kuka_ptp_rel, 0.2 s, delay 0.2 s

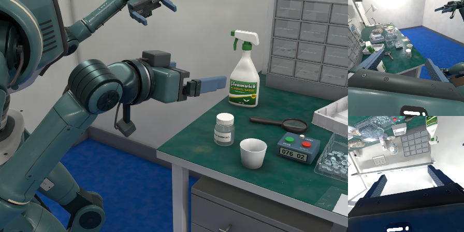R joints -12 41 42 134 -88 61 -22, 406 -320 360, 82 55 -19, -56 83 -2, 110. L joints 14 48 22 93 -63 89 -72, 450 362 323, 40 -89 -23, -90 -35 -26, 110. Torso joints 389. Camera 252 -954 607, 16 88 -45, 98 -19 -2

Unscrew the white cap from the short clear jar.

R: PTP_REL {A1 0.36, A2 0.65, A3 0.09, A4 -0.04, A5 0.11, A6 0.03, A7 0.70}
L: PTP_REL {A1 0.50, A2 0.36, A3 -0.15, A4 0.08, A5 0.20, A6 -0.03, A7 0.58}
SET_torso({t1 -13.7})
